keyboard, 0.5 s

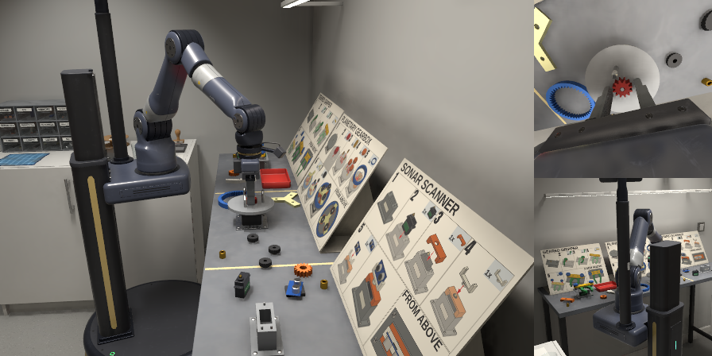R -51 450 1110, 0 100 1, 6 1 -100, 41. Base. Camera 529, 0 33 94, 100 1 0

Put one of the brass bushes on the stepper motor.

> r20
